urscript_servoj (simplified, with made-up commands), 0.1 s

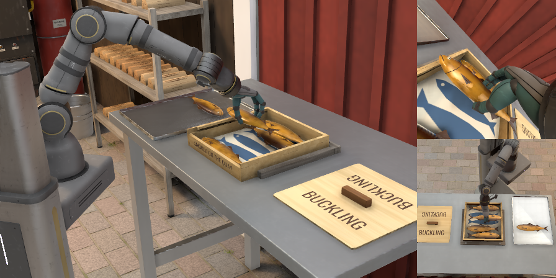R joints 56 23 -18 98 59 31 -71, 304 -471 953, 11 -8 -99, 73 -67 14, 43, tips 13 11 104, 18 66 105, 3 67 105. Torso joints 499. Base. Camera -1084 -807 1525, 87 29 -41, 29 -96 -5
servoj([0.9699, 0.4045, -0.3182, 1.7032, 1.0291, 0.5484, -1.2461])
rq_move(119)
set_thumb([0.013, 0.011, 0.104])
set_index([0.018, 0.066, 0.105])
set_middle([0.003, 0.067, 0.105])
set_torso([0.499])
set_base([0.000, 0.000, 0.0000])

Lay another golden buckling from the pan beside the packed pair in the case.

servoj([1.1458, 0.4323, -0.1644, 1.7939, 1.4364, 0.4926, -1.7141])
rq_move(165)
set_thumb([0.013, 0.021, 0.103])
set_index([0.018, 0.061, 0.104])
set_middle([0.003, 0.063, 0.104])
set_base([0.000, 0.000, 0.0003])
